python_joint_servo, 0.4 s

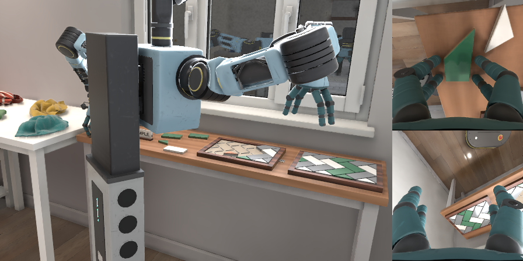R joints -10 106 29 126 114 -95 -48, 352 -311 275, 0 0 -100, 0 100 0, 112, tips 19 -66 131, 19 66 131, -19 66 131, -19 -66 131. L joints 67 137 -116 98 -75 48 -22, 27 633 15, 0 0 -100, 89 45 0, 53, tips 19 34 131, 19 -35 131, -19 -35 131, -19 34 131. Torso joints 687. Base. Camera -434 -961 506, 52 81 -28, 85 -53 3
right.servo_j([-0.177, 1.857, 0.501, 2.193, 1.985, -1.652, -0.834])
right.gripper.move(0.112)
right.move_thumb(0.019, -0.066, 0.131)
right.move_index(0.019, 0.066, 0.131)
right.move_middle(-0.019, 0.066, 0.131)
right.move_ring(-0.019, -0.066, 0.131)
left.servo_j([1.175, 2.398, -2.020, 1.716, -1.313, 0.833, -0.386])
left.gripper.move(0.053)
left.move_thumb(0.019, 0.034, 0.131)
left.move_index(0.019, -0.035, 0.131)
left.move_middle(-0.019, -0.035, 0.131)
left.move_ring(-0.019, 0.034, 0.131)
torso.move(0.687)
base.move(0.000, 0.000, 0.000)

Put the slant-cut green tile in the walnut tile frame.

left.servo_j([1.171, 2.400, -2.019, 1.726, -1.317, 0.828, -0.378])
left.move_thumb(0.019, 0.035, 0.131)
left.move_ring(-0.019, 0.035, 0.131)
